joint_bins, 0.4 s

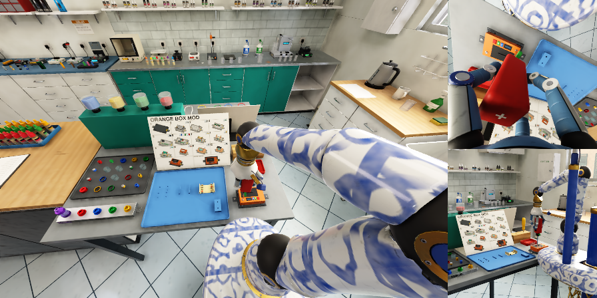R joints -46 -16 -30 135 -9 58 -62, 311 50 200, 2 1 -100, 11 99 1, 24, tips 0 -47 146, 4 5 145, -5 4 145. Torso joints 592. Base. Camera 19 144 716, 68 -6 -73, -9 -100 0

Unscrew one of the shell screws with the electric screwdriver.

128 131 126 130 130 124 126 69 128 128 128 128 128 128 128 128 128 128 128 128 128
